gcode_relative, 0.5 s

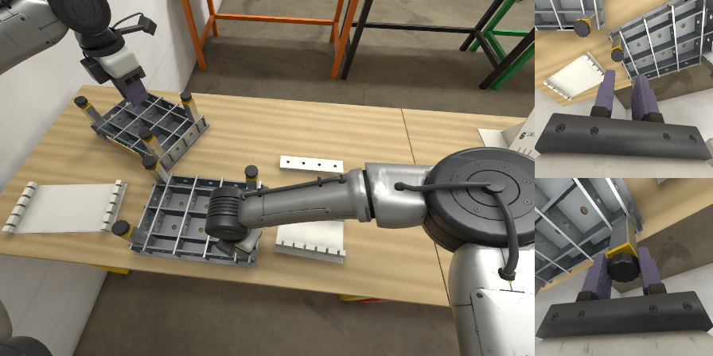R 327 141 161, 0 0 -100, -8 -100 0, 36. L 484 451 362, 0 0 -100, -30 -95 0, 24. Base. Head 23 60. Camera 221 26 705, 46 19 -87, 39 -92 0

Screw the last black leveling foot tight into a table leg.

T1 G91 G1 X0.0 Y0.0 Z0.0 A0.0 B0.0 C-47.1 S51.4
